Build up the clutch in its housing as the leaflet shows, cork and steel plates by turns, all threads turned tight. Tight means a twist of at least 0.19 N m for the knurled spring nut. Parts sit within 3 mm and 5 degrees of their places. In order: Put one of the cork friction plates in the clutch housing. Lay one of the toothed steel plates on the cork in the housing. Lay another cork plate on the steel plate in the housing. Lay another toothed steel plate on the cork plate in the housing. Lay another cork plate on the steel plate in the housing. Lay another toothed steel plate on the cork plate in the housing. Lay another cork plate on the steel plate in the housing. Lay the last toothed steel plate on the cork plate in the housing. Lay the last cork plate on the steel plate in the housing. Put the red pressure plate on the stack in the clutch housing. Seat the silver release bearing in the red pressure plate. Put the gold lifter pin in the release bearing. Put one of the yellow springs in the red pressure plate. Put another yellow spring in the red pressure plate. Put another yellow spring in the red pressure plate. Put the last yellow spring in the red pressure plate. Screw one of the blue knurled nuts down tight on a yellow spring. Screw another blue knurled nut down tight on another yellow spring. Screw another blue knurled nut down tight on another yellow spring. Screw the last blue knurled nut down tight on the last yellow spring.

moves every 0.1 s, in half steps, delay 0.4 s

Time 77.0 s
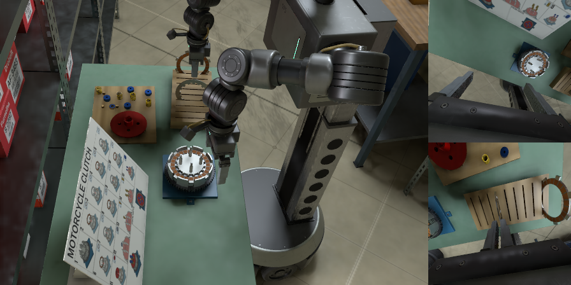C548 R505752551500600497497503600006e492643599 L519720428500600500478500597110e576631411

R500524500
R500512500
hold
hold
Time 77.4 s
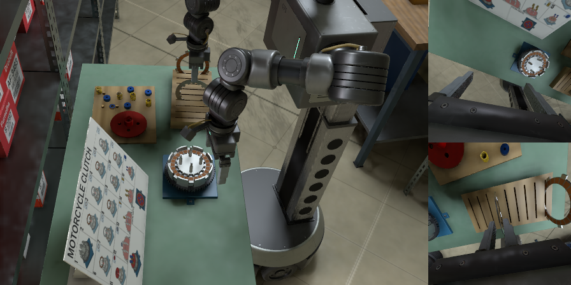C548 R505757551500600497497503600017e490647598 L519720428500600500478500597110e576631411

hold
hold
R500500500500500500483
hold
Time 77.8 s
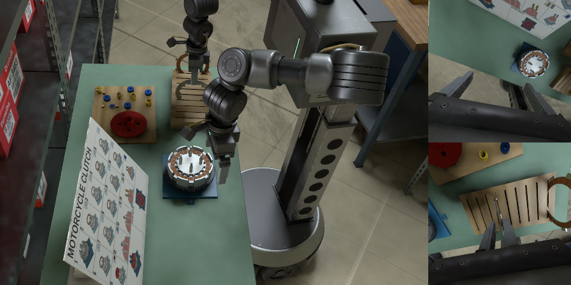C548 R505759551500600497497503600017e489650597 L519720428500600500478500597110e576631411

hold
hold
hold
hold
R500488502
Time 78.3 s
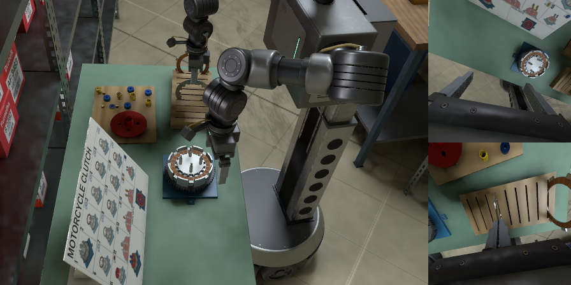C548 R505759551500600497497503600001e489650597 L519720428500600500478500597110e576631411

R500472502
R498440502500500498500e522450524
R496410502500500494500e534430540
R492384504500500492500e546420552
R492378500498500492500e548426556
R492394484488498490500e536452554
